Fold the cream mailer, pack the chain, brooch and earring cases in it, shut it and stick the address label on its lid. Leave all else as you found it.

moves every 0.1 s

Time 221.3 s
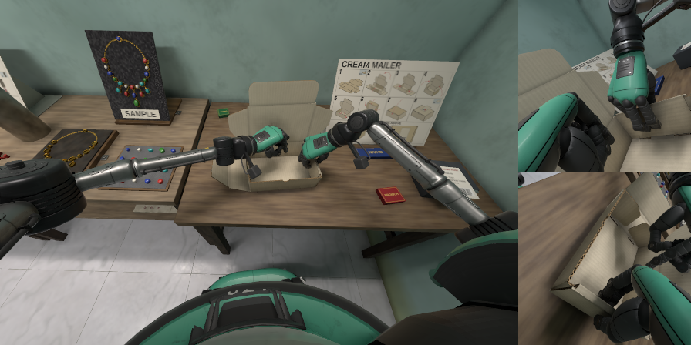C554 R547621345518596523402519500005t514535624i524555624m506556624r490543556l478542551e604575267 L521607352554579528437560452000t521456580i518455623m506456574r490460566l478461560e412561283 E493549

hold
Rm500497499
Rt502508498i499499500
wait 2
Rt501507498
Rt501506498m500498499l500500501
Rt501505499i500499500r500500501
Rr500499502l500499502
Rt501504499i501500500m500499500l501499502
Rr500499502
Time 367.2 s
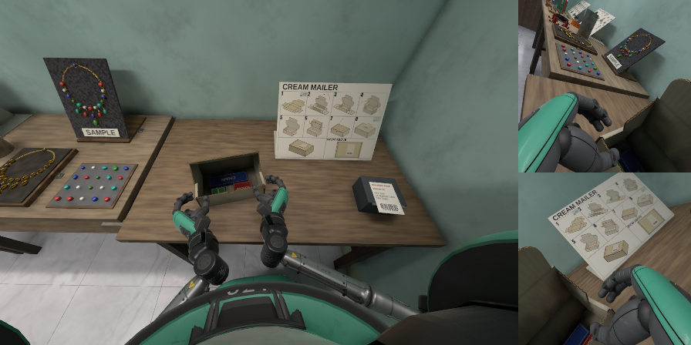C552 R501617328447538576581498558036t515524624i523574624m506575625r490540563l478541556e582599240 L453616315508537592600502491032t516475624i524428625m506427625r490460563l479462556e423598203 E493549

Rr500500502 L501499495r500500502l500500502
Ri500498500r500500502 Lr500500502
Rl501498502 L500500501i500501500
R500500500 Ll500499501
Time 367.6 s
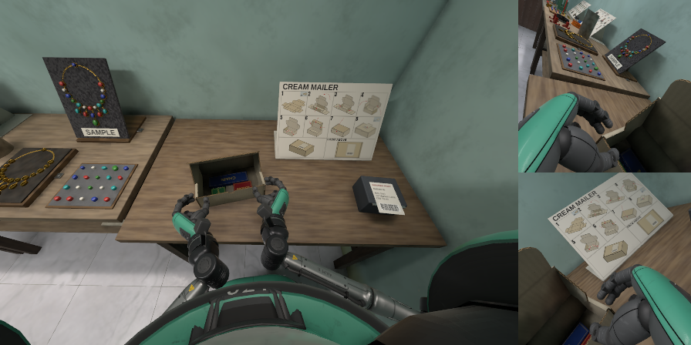C552 R502617326447538576581498558033t515523624i524571625m506571625r490540566l478539559e582599239 L453616314507537592600502491029t515475624i524431625m506431626r490460566l479462558e423598202 E493549

hold
R495492496500498495500 L495499503496505502500l500499501
R486479490502494487500 L486497507488514505500e467488503
R479470486503491481500 L480494510483521506500e451480507
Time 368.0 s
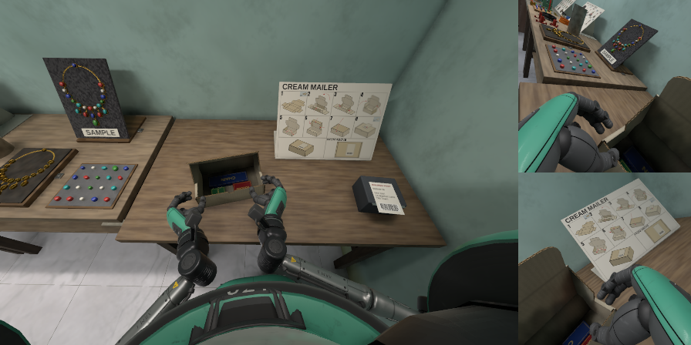C552 R498611324447543573577487563033t515523624i524571625m506571625r490540566l479539559e581599240 L449615316517548586597505478028t515475624i524431625m506431626r490460566l478461559e416596202 E493549

R477467486503490479500 L479493511482523507500e447475512
R478468487504490479500 L480493512482523508500
R480470488504490479500 L481493513482524508500
R481472490504490479500 L482494514482524508500
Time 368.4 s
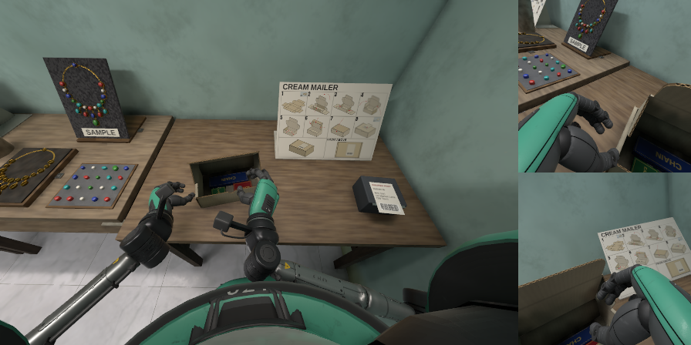C552 R490600318452554569561464571033t515523624i524571625m506571625r490540566l479539559e578601243 L443614320534569564586505449028t515475624i524432625m506431626r490460566l478461560e395584209 E493549

R480473492504490479500e486503516 L482495514483524508500
R480475494503491478500e485502519 L484495516486525509500
R481476495503490478500e484502519 L486496519489526510500
R482477497503490479500e484501518 L488498522492527510500
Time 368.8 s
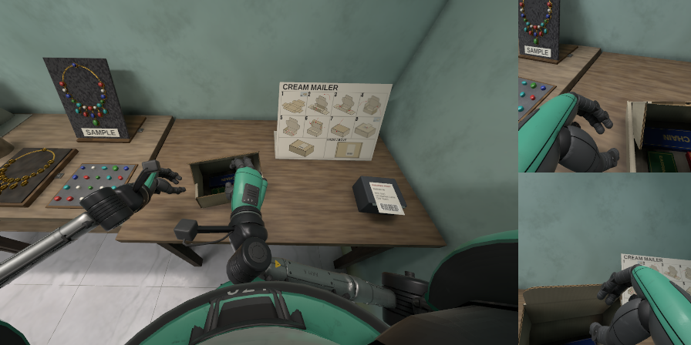C552 R482588315463566565532443576033t515523624i524571625m506571625r490540566l479539559e572602251 L436612326541586530556502417028t515475624i524432625m506431626r490460566l478461560e380567222 E493549

R483480499504490479500e483500520 L491500523495528510500
R482480502504490479500e482498521 L493499525499529510500
R482482504503490479500e482496522 L495500526502529510500
R483483506503490479500e482494524 L497501526503528510500
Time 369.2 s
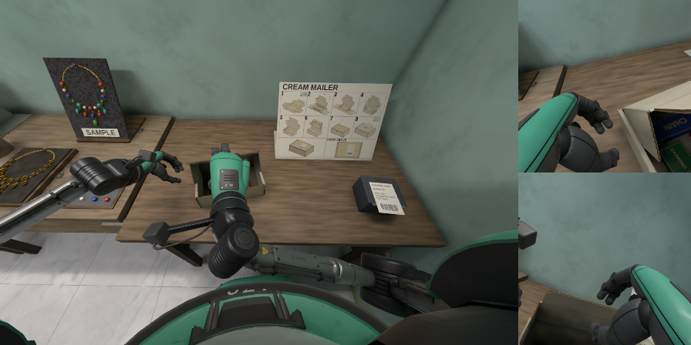C552 R475581316474572564506435575033t515523624i524571625m506571625r490540566l479539559e563601260 L433612335537592513522505403028t515475624i524432625m506431626r490460566l478461560e377561231 E493549

R483484508504490479500 L498502526503528510500
R487487507503492484500 L499503526503529510500
R494493503501496492500 L499503527504529509500
L502504527505529508500
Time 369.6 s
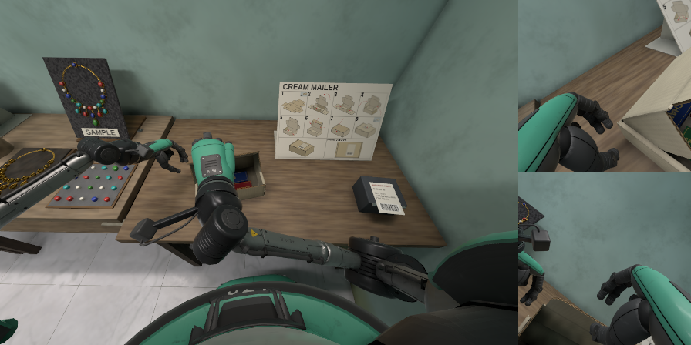C552 R470576318484575565482433572033t515523624i524571625m506571625r490540566l479539559e558599267 L432613347526596502473510404028t515475624i524432625m506431626r490460566l478461560e380564243 E493549

L505504527506529507500
L509505527507529504500
L512506528509530502500
L516508528510529500500
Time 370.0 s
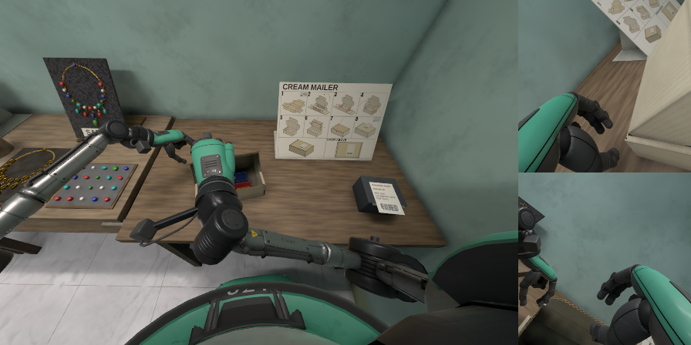C552 R470576318484574565482433572033t515523624i524571625m506571625r490540566l479539559e558599267 L436616359523597502435517426028t515475624i524432625m506431626r490460566l478461560e390569258 E493549

L520509526510529498500
L528510519510529498500
L538512511510529498500
L534511505508522498500
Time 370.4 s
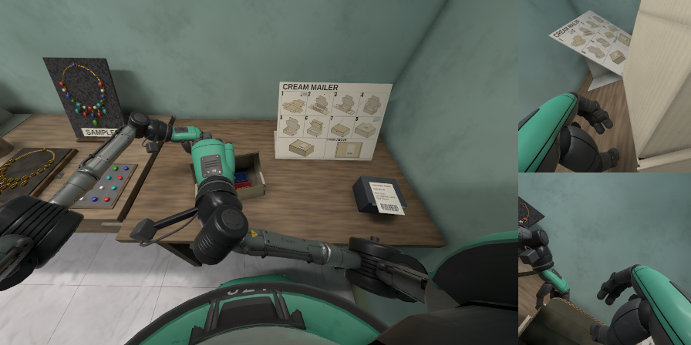C552 R470576318484574565482433572033t515523624i524571625m506571625r490540566l479539559e558599267 L447620366528596504413527458028t515475624i524432625m506431626r490460566l478461560e407571275 E493549

L517505501504511499500
hold
hold
hold
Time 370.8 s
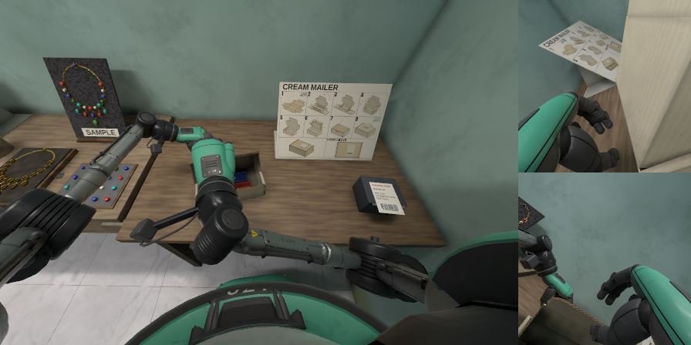C552 R470576318484574565482433572033t515523624i524571625m506571625r490540566l479539559e558599267 L452621367530595505410530468028t515475624i524432625m506431626r490460566l478461560e411571278 E493549

hold
hold
L500500501
hold
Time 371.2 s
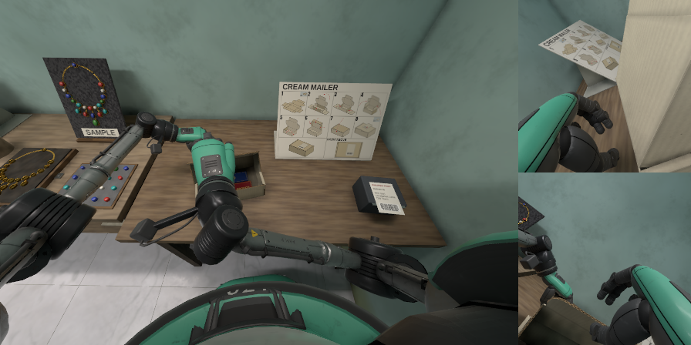C552 R470576318484574565482433572033t515523624i524571625m506571625r490540566l479539559e558599267 L451621367529595505410529468028t515475624i524432625m506431626r490460566l478461560e411571278 E493549

hold
hold
R498507506502500501500t500504500i500496500m500496500 L502507496t500496500i500505500m500506499
R496514511505501501500 L505514492
R495517514506501501500t500504500i500496500m500496500 L504513490i500505500m500505500
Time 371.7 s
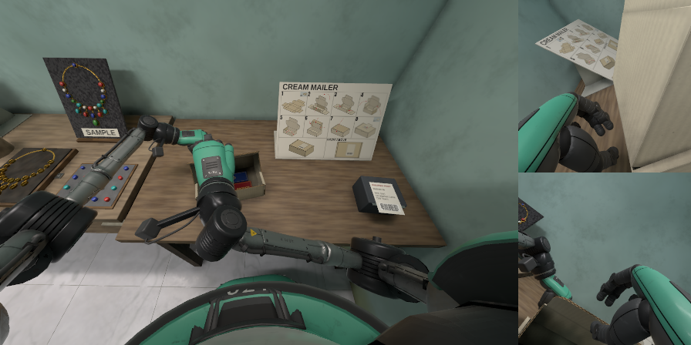C552 R469579321484572567483431570027t515526624i524568625m506568625r490540566l479539559e559599267 L452624365529595505410529468021t516472624i524435625m506436625r490460566l478461560e411573277 E493549

R495516514505500501500t500504500i500496500m500496500 L503506492t499497500i500504500m500504500
R495516513505500501500i500496500m500496500 L501502495500501500500t499497500
R496515512505500501500t500504500i500495500m500496500 Lt500497500
R498509508503500501500t500503500i500495500m500496500 Li500502500m500501500
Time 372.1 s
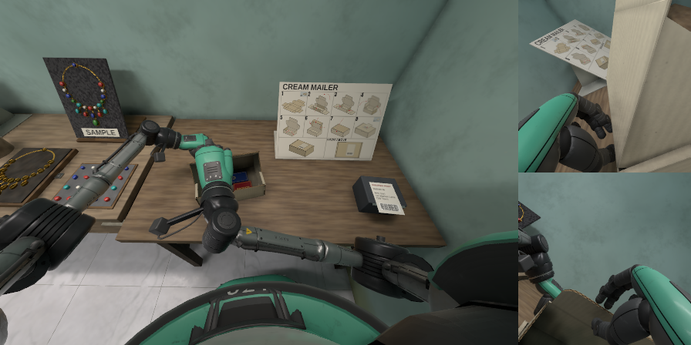C552 R467586327483567573485425565018t515530624i524563625m506563625r490540566l479539559e561599267 L453626363529595505410529469014t515468624i524439625m506440625r490460566l478461560e410574275 E493549

R499503503t500504500i500495500m500496500 Lt501492498i499505499m500504499r500500498l501500498
Rt500504500i500495500m500496500 Lt500499500i500501500m500501500r499500500l501500500
Rt500504500i500495500m500496500 Li500498500m500498501r500500501
Rt500504500i500495500m500496500 Lr500500501l500500501
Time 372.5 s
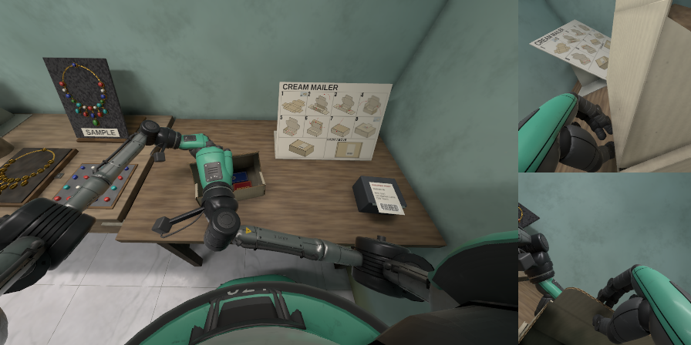C552 R467587328483566573485425564007t515535624i524556625m506558625r490540566l479539559e561598267 L453626363530595504410529469010t515466624i524441625m506441625r490460566l479461559e410574275 E493549

Rt500504500i500495500m500496500
Rt500504500i500495500m500496500
Rt500504500i500499499m500496500
Rt500501500i499497499m501500500
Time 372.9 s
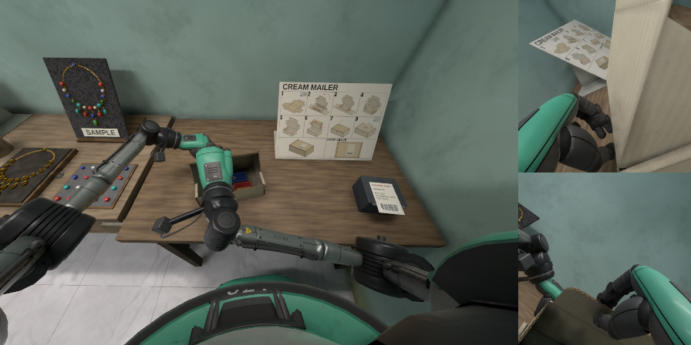C552 R467587327483566573485425564001t515538625i524553626m506554625r490540566l479539559e561598267 L453626363530595504410529469012t515467624i524439625m506439626r490460566l479461560e410574275 E493549

Rt501516493i497491496m500494496r500500498l500500499
Rt504530485i495483493m499487492r500500497l501500497
R500500500501500500500t506538477i494479489m498483489
R501500499506500502500t506536479i497478489r500500497l501501497e505498503
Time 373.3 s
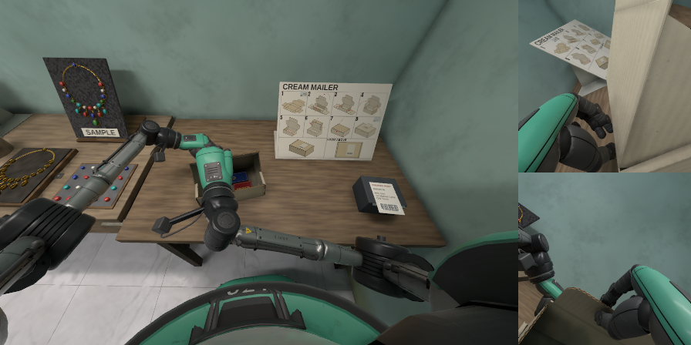C552 R467587327483566574485424564000t515541623i519552625m508553624r490540563l479539557e561598267 L453626363530595504410529469012t515467624i524439625m506439626r490460566l479461560e410574275 E493549

R501501498511500503500t506536479m497483490r500500497
R501502498513500503500t505536479r500500497l500500498
R500503498513500503500i494479490r500500497l500500498
R500503499514500503500
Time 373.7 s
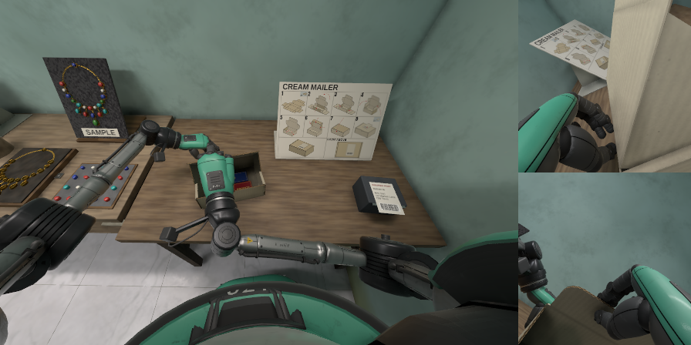C552 R467587327480551584489414550000t516541623i524552626m506553625r490540560l479539554e564598268 L453626363530595504410529469012t515467624i524439625m506439626r490460566l479461560e410574275 E493549

R500503499514500503500i494479489r500501497l500501498
R500503499513500503500
R500502500513500503500
R500502501514500503500m499482489r499501499l500501499
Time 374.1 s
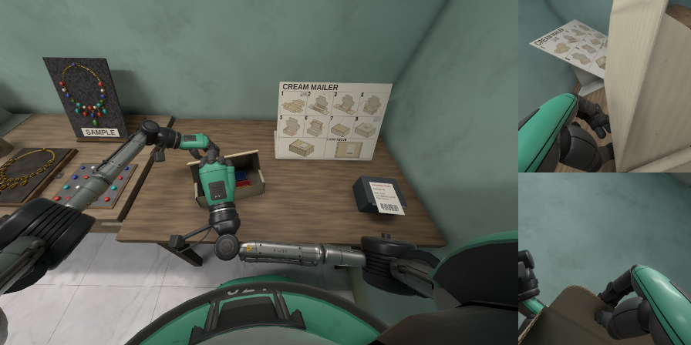C552 R467588327478533592493406532000t516541623i524552626m506553625r491541557l479540552e565598268 L453626363529595504410529468012t515467624i524439625m506439626r490460566l479461560e410574275 E493549

R500502501514500503500
R500502501514500503500
R500501502513500503500t504535479r500501499l500501499 Li500501500
R500500502509500502500
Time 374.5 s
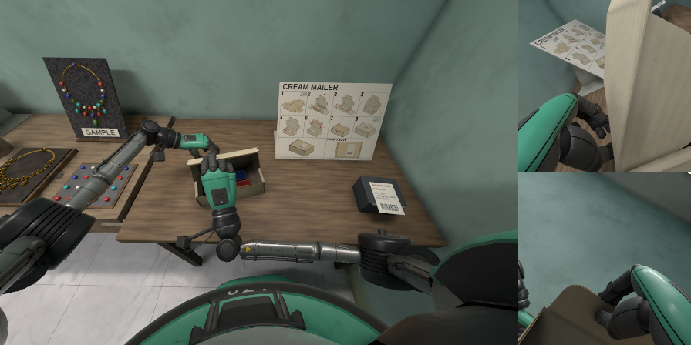C552 R467588327477516596497401516000t516541623i524553626m506553625r490542557l478541551e564597270 L453626363530595505410529468012t515467624i524439625m506439626r490460566l479461560e410574275 E493549

hold
hold
R500499500
R500501500502500500500
R501508500505499501500
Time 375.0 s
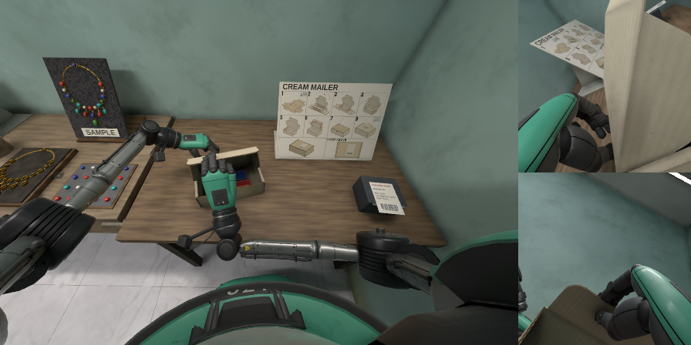C552 R467588328477511597498401511000t515541623i524553626m506553625r490543556l478542551e563597271 L453626363530595504410529468012t515467624i523440625m506439626r490460566l479461560e410574275 E493549

R502515499508499502500
R502519498506499501500
R501522500t504534481i494478489m499481488r500501500
R500524504e494500501 L500500500500500500500i501500501
